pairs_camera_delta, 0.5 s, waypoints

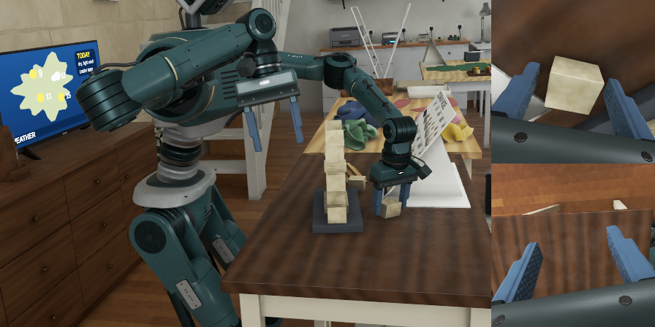R 59 -41 1032, 21 98 2, -96 20 17, 66. L 360 108 1420, 0 89 45, -92 17 -35, 66. Base. Camera 522, -7 -96 -26

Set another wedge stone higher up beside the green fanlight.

R: position x=+0 y=+0 z=+0 | L: position x=+0 y=+2 z=+1 rotation rx=-0.1 ry=+0.1 rz=-0.1 grip=-31
